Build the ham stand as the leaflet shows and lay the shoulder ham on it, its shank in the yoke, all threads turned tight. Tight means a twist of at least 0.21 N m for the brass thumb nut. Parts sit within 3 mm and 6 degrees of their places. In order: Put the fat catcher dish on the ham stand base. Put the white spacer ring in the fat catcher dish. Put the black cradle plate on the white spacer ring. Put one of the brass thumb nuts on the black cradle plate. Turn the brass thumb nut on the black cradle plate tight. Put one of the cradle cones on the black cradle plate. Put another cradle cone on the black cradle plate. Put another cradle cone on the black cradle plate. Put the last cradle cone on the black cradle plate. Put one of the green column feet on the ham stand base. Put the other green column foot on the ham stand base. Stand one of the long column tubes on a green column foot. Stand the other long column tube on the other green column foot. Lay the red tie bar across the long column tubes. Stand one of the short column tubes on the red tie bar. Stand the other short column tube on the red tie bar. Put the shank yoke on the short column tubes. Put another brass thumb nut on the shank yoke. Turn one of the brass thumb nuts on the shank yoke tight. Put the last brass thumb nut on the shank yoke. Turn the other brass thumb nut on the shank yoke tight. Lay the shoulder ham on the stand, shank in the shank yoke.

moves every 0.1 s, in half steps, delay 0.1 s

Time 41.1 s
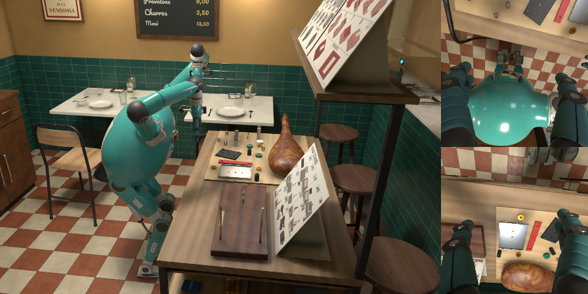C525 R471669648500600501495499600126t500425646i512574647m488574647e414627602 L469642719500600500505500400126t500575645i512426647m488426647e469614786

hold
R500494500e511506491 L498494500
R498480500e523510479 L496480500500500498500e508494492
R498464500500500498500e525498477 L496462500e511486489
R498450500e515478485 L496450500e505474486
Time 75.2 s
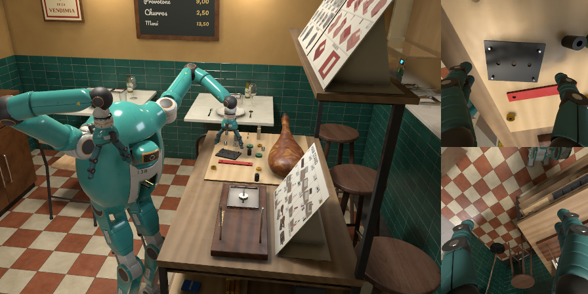C525 R407645518500600500556500583126t500425646i512574647m488574647e333598519 L510707697500600501591501459126t500574645i512427647m488426647e460617739

L498550500
L500534500
L500522500
L500512500
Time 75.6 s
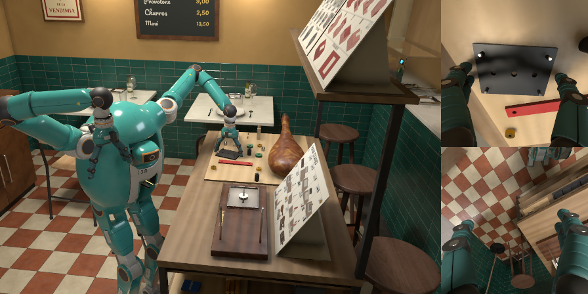C525 R407645518500600500556500583126t500425646i512574647m488574647e333598519 L510716696500600500591500459126t500574645i512427647m488426647e464618737

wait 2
Lt500494500i500506500m500505500
hold
Lt500493500m500506500
Lt500494501i500507501m500506501
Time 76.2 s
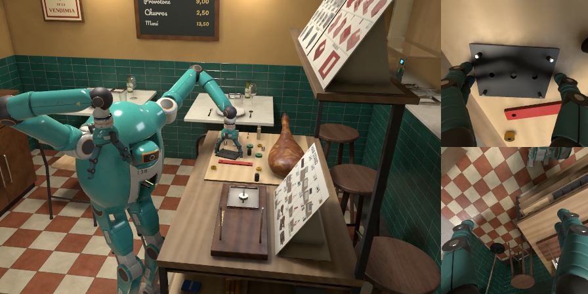C525 R407646518500600500556500583126t500425646i512574647m488574647e333598519 L510717696500600501591500459122t500570644i512431646m488430646e464618737

Lt500494501i500507501m500507501
Li500507501m500507501
Lt500495501i500507501m500507501
Lt500495501i500502501m500507501
Lt500500501m500507501
Lt500497501i500505501m500504501
Lt500490503i500510502m500508502
Lt500483504i500515503m500512503
Lt500481504i500516503m500514503
Lm500515503
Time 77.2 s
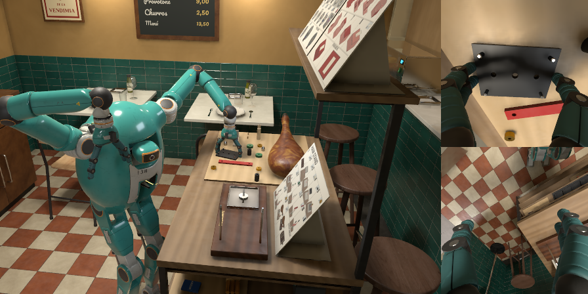C525 R407645518500600500556500583126t500425646i512574647m488574647e333598519 L510717696500600501591500459115t500567646i512435646m488435646e464618737

L500496500t500482503
L500480500
L501460486500506500500e488502507
L500446462500512500500
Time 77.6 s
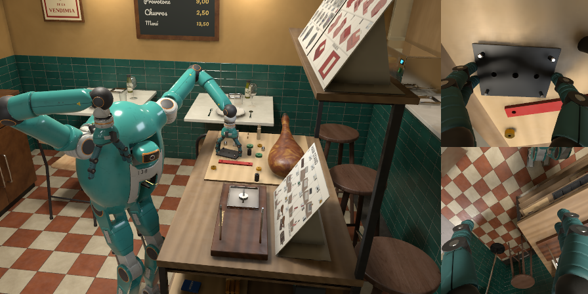C525 R407645518500600500556500583126t500425646i512574647m488574647e333598519 L510713695500600501590500457115t500568646i512436647m488436647e462618738

L500450430500520500500
L499464400500530500500
L500474382500536500500
L501478378500538500500
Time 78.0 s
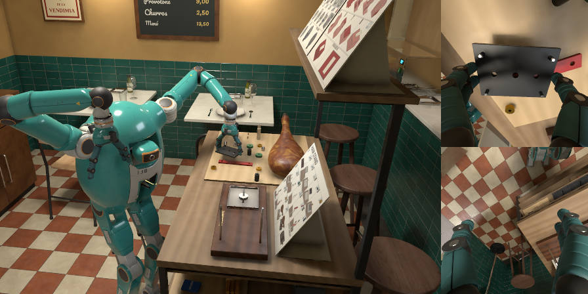C525 R407645518500600500556500583126t500425646i512574647m488574647e333597519 L511704676500600501580500440115t500568646i512436647m488436647e473621734

L501480378500538500500
L501480378498538500500
L501482378498538500500
L499484376500538500500e583522404
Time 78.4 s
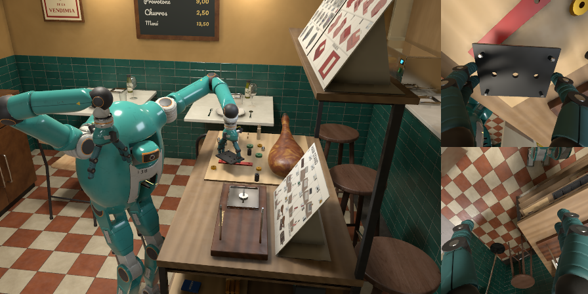C525 R407645518500600500556500583126t500425646i512574647m488574647e333597519 L511700650500600500560500420115t500568646i512436647m488436647e492628720

L499486376500536500500e574514396
L501488378500536500500
L501488380500538500500
L499490378500538500500
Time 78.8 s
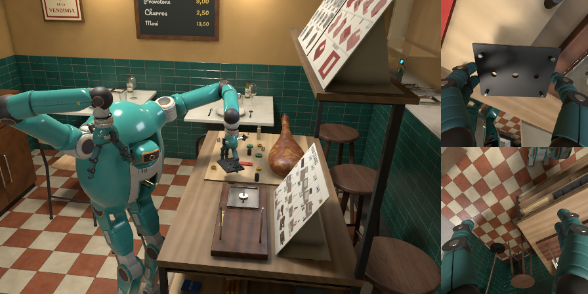C525 R407645518500600500556500583126t500425646i512574647m488574647e333597520 L512698624500600501535501406115t500568646i512436647m488436647e506631696

L499488376498538500500
L499490378498538498500
L500494382498536498500
L500506388500534500500
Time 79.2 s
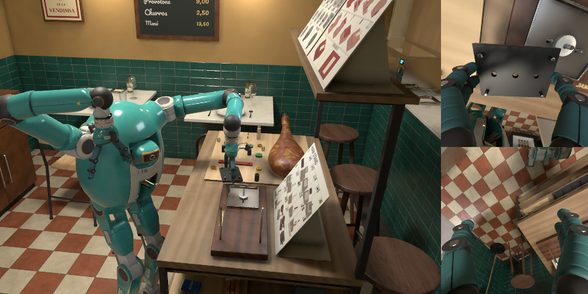C525 R407645518500600500556500583126t500425646i512574647m488574647e333597520 L512696597500600501508501400115t500568646i512436647m488436647e512635670

L499514406500528500500
L500520432498520498500
L500516462498512498500
hold
